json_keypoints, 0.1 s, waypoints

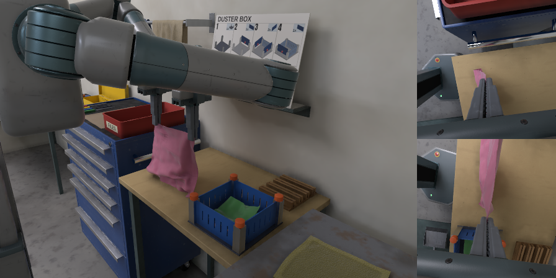R 473 -30 1072, 0 0 -100, 99 13 0, 2. L 445 190 1071, -1 7 -100, 99 13 0, 2. Base. Camera -32 -847 1428, 54 77 -36, 82 -57 1
{"right": {"points": [472.9, -30.0, 1192.2, 461.7, -31.3, 1072.2, 483.5, -28.5, 1072.2]}, "left": {"points": [446.6, 181.5, 1190.8, 456.5, 191.4, 1071.1, 434.4, 188.6, 1071.1]}, "base": [0.0, 0.0, 0.000]}

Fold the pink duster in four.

{"right": {"points": [497.6, -29.6, 1162.2, 487.7, -30.2, 1042.2, 507.5, -27.8, 1042.2]}, "left": {"points": [474.0, 187.8, 1160.8, 485.5, 196.6, 1041.1, 461.0, 193.4, 1041.0]}, "base": [-0.3, 0.1, 0.000]}
